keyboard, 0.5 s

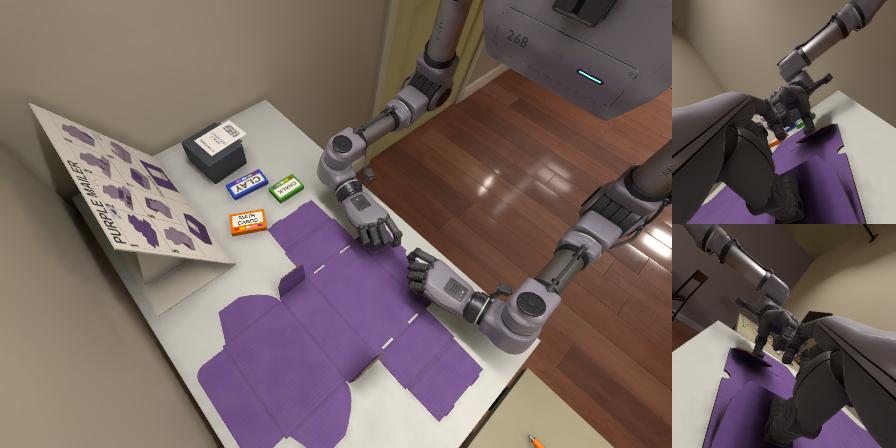R 143 703 374, 35 74 -57, 39 -67 -63, 25, tips 16 19 108, 23 74 109, 5 44 75, -11 40 66, -27 38 60. L 201 702 309, -52 75 42, 58 66 -47, 26, tips 15 -18 108, 23 -75 109, 5 -44 74, -11 -40 66, -27 -38 59. Base. Camera 746, 4 85 52, 100 -4 0

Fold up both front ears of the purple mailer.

R> a8 r26 w8 i2 j1 x1 L> d7 r25 s8 k1 l1 x1
